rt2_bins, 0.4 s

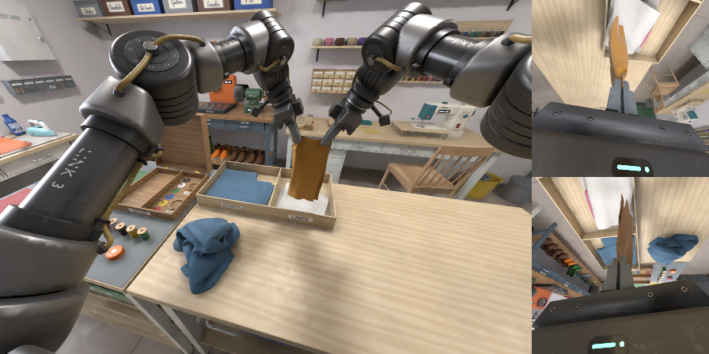R 680 -41 1230, 17 41 -90, -98 0 -19, 2. L 680 44 1231, 18 -41 -90, 98 0 19, 2. Base. Camera 136 20 1450, 80 19 -57, 23 -97 0

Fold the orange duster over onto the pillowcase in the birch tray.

0 130 126 112 128 130 128 254 130 127 112 127 131 128 253 128 128 128
